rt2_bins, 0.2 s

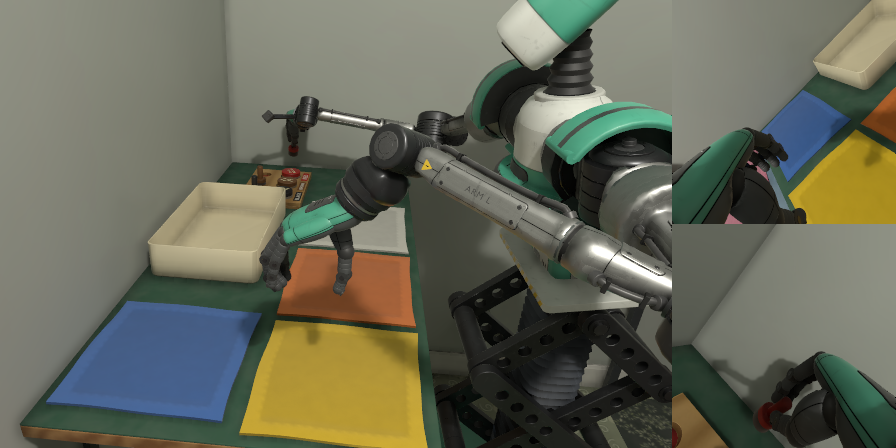R 557 -655 113, 8 -44 -90, 24 -86 44, 8, tips 15 33 124, 24 55 125, 7 58 125, -10 42 56, -22 42 51. L 441 252 196, 1 1 -100, -97 24 -1, 60, tips 15 -10 124, 21 -85 125, 4 -85 125, -12 -85 122, -27 -87 109. Base. Camera 409 823 557, 0 -90 -44, -100 -3 4

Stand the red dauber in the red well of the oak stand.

0 135 134 129 135 131 151 255 128 128 128 128 128 128 128 128 128 128 128 128 128 128 128 128 128 128 128 128 128 95 128 128 128 128 128 128 128 128 128 128 128 128 128 128 128 128 128 128
